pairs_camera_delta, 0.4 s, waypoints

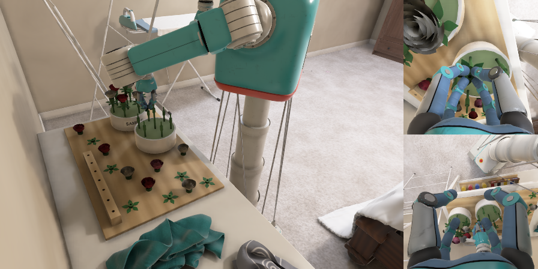R 9 -373 1132, -4 81 58, -37 53 -76, 60, tips 0 -37 123, 36 0 123, 0 36 123, -36 0 123. L -219 -119 1130, -4 80 59, 63 -44 64, 10, tips 0 10 122, 12 0 122, 0 -14 121, -11 0 122. Base. Camera 723, 4 -81 -58

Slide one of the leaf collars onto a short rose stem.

R: position x=+0 y=+0 z=+0 thumb thumb_x=+0 thumb_y=+0 thumb_z=-1 index index_x=+0 index_y=+0 index_z=+0 middle middle_x=+0 middle_y=+0 middle_z=+0 ring ring_x=+0 ring_y=+0 ring_z=+0 | L: position x=+0 y=+10 z=+8 grip=-10 thumb thumb_x=+0 thumb_y=-6 thumb_z=-2 index index_x=-8 index_y=+1 index_z=-4 middle middle_x=-1 middle_y=+5 middle_z=-2 ring ring_x=+7 ring_y=+0 ring_z=-4 | base forward=+0 left=+0 turn_left=+0.0
